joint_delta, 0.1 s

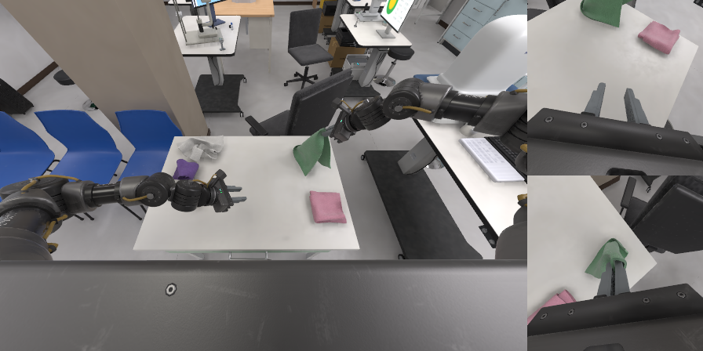R joints 89 46 -105 97 -40 -11 69, 642 -254 1036, 47 32 -82, 84 -44 31, 3. L joints 50 46 -90 124 -20 -34 62, 415 86 941, 35 -65 -68, -90 -44 -5, 34. Torso joints 861. Base. Camera 120 -1 1543, 53 0 -85, 0 -100 0

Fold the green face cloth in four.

R546472500535425471533497 L458504510512566474456500 B500500500
